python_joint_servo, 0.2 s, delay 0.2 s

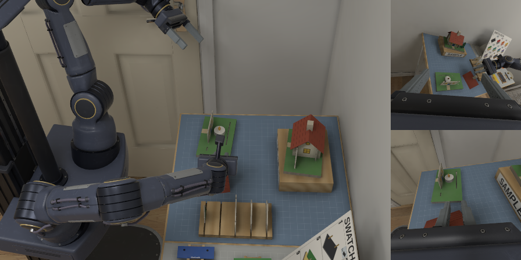R joints -1 55 27 89 22 35 85, 482 135 903, -7 81 -58, 100 8 0, 22. L joints 2 -16 -52 106 40 70 106, 333 433 1094, 76 -44 -48, -23 -87 43, 110. Torso joints 456. Base. Camera 697 -864 2136, -19 65 -74, 97 22 -6
right.servo_j([-0.020, 0.958, 0.480, 1.558, 0.381, 0.605, 1.484])
right.gripper.move(0.022)
left.servo_j([0.028, -0.274, -0.912, 1.842, 0.707, 1.223, 1.845])
left.gripper.move(0.110)
torso.move(0.456)
base.move(0.000, 0.000, 0.000)

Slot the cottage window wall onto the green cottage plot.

right.servo_j([0.169, 0.936, 0.482, 1.455, 0.312, 0.854, 1.391])
left.servo_j([0.029, -0.275, -0.909, 1.841, 0.705, 1.223, 1.848])
